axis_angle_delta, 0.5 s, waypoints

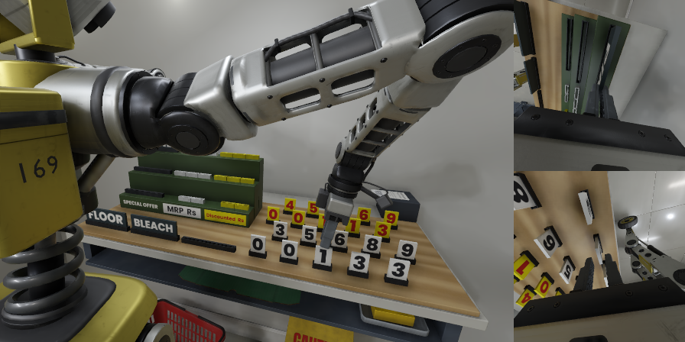R 223 -455 92, 3 17 -98, -98 17 0, 22. L 590 101 256, -1 -9 -100, 99 -17 0, 5. Base. Camera -298 -344 399, 96 10 -28, 11 -99 2

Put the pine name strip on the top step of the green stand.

right position: 0.0 0.0 -2.6; rotation: 0.38 0.92 -0.06 0.1
left position: 0.0 0.0 0.0; gripper: 0.0
base: 0.0 0.0 0.0
